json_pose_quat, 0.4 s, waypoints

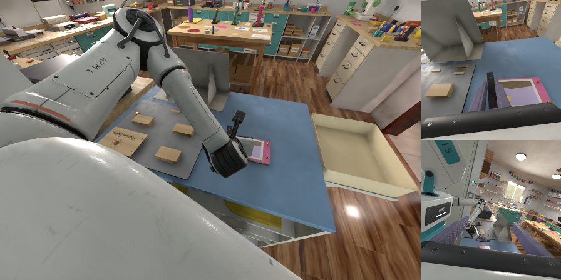R 425 -227 450, 2 100 -7, 99 0 16, 128. L 479 186 77, 75 34 -58, 41 -91 -1, 21. Base. Head 34 50. Camera 134 43 471, 54 36 -76, 55 -83 0
{"right": {"position": [0.425, -0.227, 0.450], "rotation": [0.439, -0.479, -0.552, -0.522], "gripper": 0.128}, "left": {"position": [0.479, 0.186, 0.077], "rotation": [0.099, -0.869, -0.183, -0.450], "gripper": 0.021}, "base": [0.000, 0.000, 0.000], "head": [0.587, 0.868]}

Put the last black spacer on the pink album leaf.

{"left": {"position": [0.496, 0.080, 0.059], "rotation": [0.069, -0.879, -0.133, -0.454], "gripper": 0.016}, "head": [0.587, 0.867]}
